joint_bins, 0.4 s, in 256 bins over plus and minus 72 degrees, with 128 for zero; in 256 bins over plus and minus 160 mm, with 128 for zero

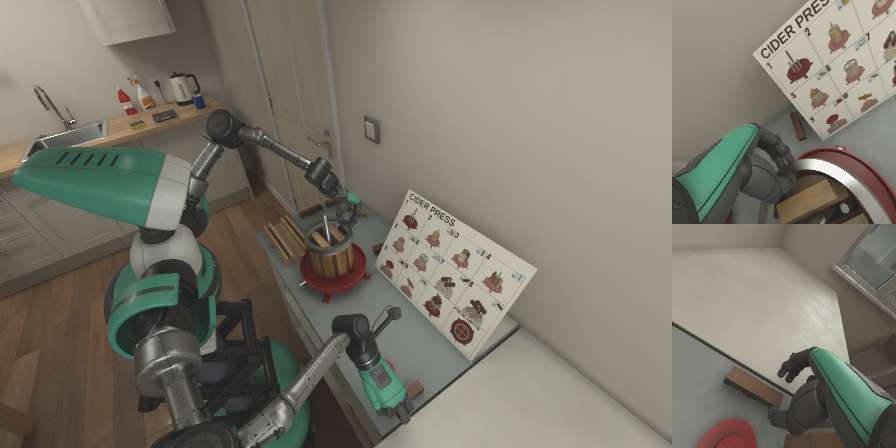R joints 120 80 -123 117 -127 91 -59, 456 -436 62, 8 2 -100, 18 -98 0, 44, tips 15 17 124, 24 76 125, 6 77 125, -10 40 66, -21 39 59. L joints 140 19 -127 93 104 -63 76, 549 44 195, -19 -4 -98, -96 -19 19, 12, tips 15 -31 124, 24 -58 125, 6 -57 124, -11 -43 56, -22 -41 51. Torso joints 220. Base. Camera 318 -680 831, 20 74 -64, 93 -35 -11

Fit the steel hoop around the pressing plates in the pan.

128 128 128 128 128 128 128 116 128 128 128 128 128 128 128 128 128 128 128 128 128 128 128 124 130 131 130 121 127 132 0 128 128 128 128 128 128 128 128 128 128 128 128 128 128 128 128 128 128 128
